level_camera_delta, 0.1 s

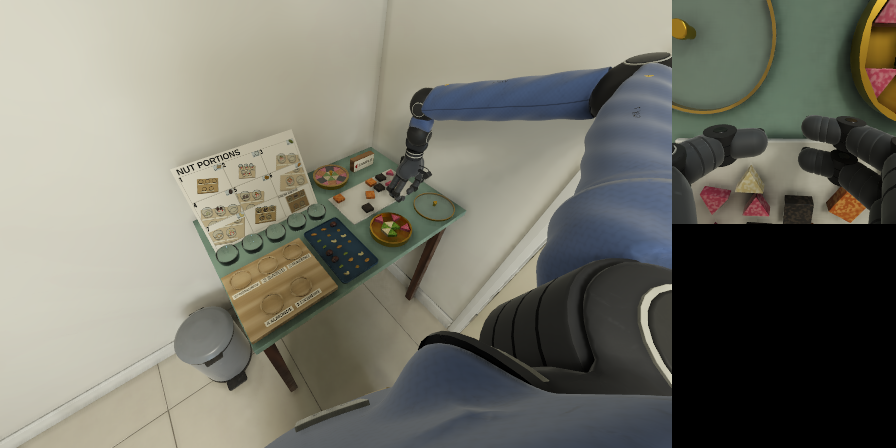R 268 693 783, 0 100 -1, -84 0 -55, 26, tips 0 -25 158, 15 24 160, -15 24 160. Base. Camera 1539, 0 74 67, 100 0 0

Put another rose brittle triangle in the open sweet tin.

R505501559501472500499t500500500i500500500m500500500 B500500500
